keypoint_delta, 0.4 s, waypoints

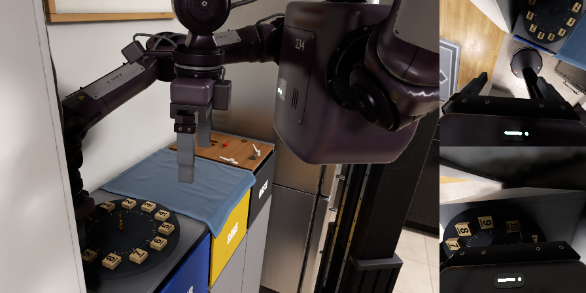R -300 506 585, 0 100 0, -90 0 43, 27. L -25 212 445, 0 100 0, 15 0 99, 110. Base. Camera 553, 2 40 91, 100 -5 0

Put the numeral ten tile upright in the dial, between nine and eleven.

R500500503514500494487500506 L500500500500500500500500500 B500500500
